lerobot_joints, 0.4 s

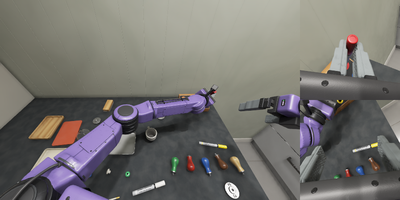R joints 151 79 58 124 77 86 26, 475 -266 1120, 54 25 -80, 0 -95 -30, 94. L joints 82 -7 87 51 4 31 43, 725 -190 989, 83 -51 -23, -56 -71 -43, 16. Torso joints 700. Base. Head 16 43. Camera 129 23 1421, 70 20 -69, 28 -96 0
{"right_j1.pos": 151.1, "right_j2.pos": 78.9, "right_j3.pos": 57.7, "right_j4.pos": 124.0, "right_j5.pos": 77.1, "right_j6.pos": 86.5, "right_j7.pos": 25.9, "right_grip.pos": 100, "left_j1.pos": 82.3, "left_j2.pos": -6.7, "left_j3.pos": 87.1, "left_j4.pos": 50.8, "left_j5.pos": 4.5, "left_j6.pos": 30.7, "left_j7.pos": 43.4, "left_grip.pos": 17, "t1.pos": 700.0, "forward.pos": 0.0, "left.pos": 0.0, "turn_left.pos": 0.0, "pan.pos": 16.3, "tilt.pos": 43.5}

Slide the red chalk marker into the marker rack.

{"right_j1.pos": 151.1, "right_j2.pos": 78.9, "right_j3.pos": 57.7, "right_j4.pos": 124.0, "right_j5.pos": 77.1, "right_j6.pos": 86.5, "right_j7.pos": 25.9, "right_grip.pos": 100, "left_j1.pos": 81.0, "left_j2.pos": -7.9, "left_j3.pos": 87.3, "left_j4.pos": 47.7, "left_j5.pos": 3.5, "left_j6.pos": 28.5, "left_j7.pos": 44.3, "left_grip.pos": 0, "t1.pos": 700.0, "forward.pos": 0.1, "left.pos": 0.0, "turn_left.pos": 0.0, "pan.pos": 16.3, "tilt.pos": 43.5}
